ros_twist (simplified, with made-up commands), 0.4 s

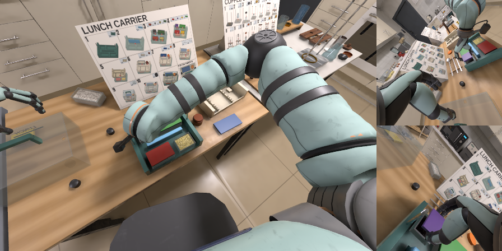R 446 44 68, 0 0 -100, 97 25 0, 43, tips 11 11 105, 17 65 105, 3 66 105. L 450 278 213, 0 0 -100, -67 75 0, 57, tips 13 -4 105, 18 -74 105, 4 -74 105. Base. Camera 181 -21 508, 47 -19 -86, -28 -96 6

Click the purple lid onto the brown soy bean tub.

right_twist: {linear: {x: -0.002, y: -0.001, z: -0.025}, angular: {x: 0.04, y: 0.03, z: 0.00}}
right_gripper: {position: 0.028}
right_thumb: {thumb_x: 0.000, thumb_y: 0.000, thumb_z: 0.000}
right_index: {index_x: 0.000, index_y: 0.000, index_z: 0.000}
right_middle: {middle_x: 0.000, middle_y: 0.000, middle_z: 0.000}
left_twist: {linear: {x: 0.000, y: 0.000, z: 0.000}, angular: {x: 0.00, y: 0.00, z: 0.00}}
left_gripper: {position: 0.057}
left_thumb: {thumb_x: 0.000, thumb_y: 0.000, thumb_z: 0.000}
left_index: {index_x: 0.000, index_y: 0.000, index_z: 0.000}
left_middle: {middle_x: 0.000, middle_y: 0.000, middle_z: 0.000}
cmd_vel: {linear: {x: 0.000, y: 0.000}, angular: {z: 0.000}}
